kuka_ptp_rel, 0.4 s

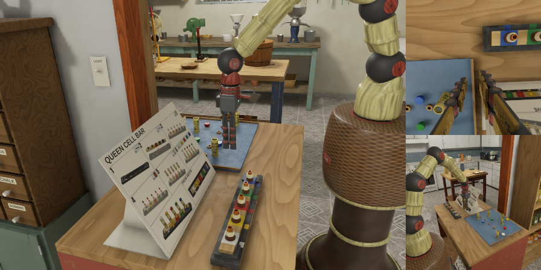R joints -12 21 26 87 1 45 33, 619 128 124, 0 1 -100, 36 93 0, 24. Torso joints 263. Base. Camera 750 1093 595, -3 -91 -42, -100 5 -4

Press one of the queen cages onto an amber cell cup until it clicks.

PTP_REL {A1 7.61, A2 2.26, A3 -1.31, A4 -3.33, A5 0.00, A6 2.38, A7 -7.60}
GRIP(38.9)
